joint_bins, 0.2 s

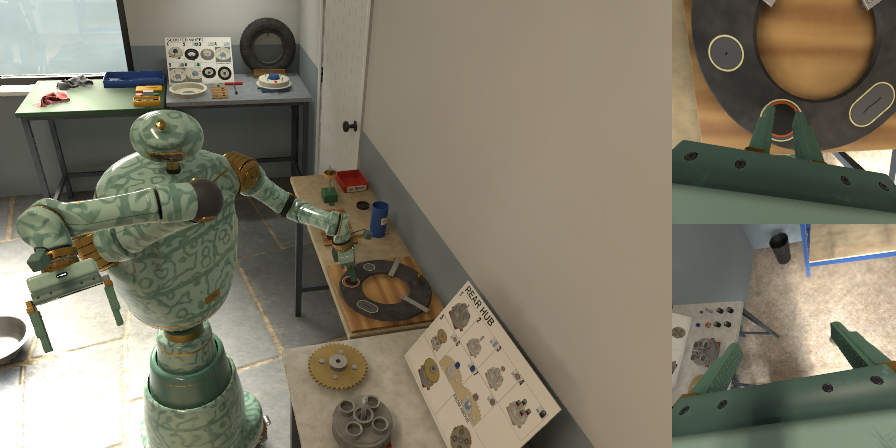R joints 127 -23 66 136 47 118 -125, 307 -458 444, 63 -26 -73, -48 -87 -11, 110. L joints 2 45 -1 121 74 -121 -86, 392 406 52, 26 17 -95, 55 -84 0, 23. Torso joints 371. Base. Camera 1014 -801 1131, -42 72 -54, 85 53 5

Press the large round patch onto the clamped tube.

128 128 128 128 128 128 128 255 126 127 127 126 123 132 125 1 128 128 128 128
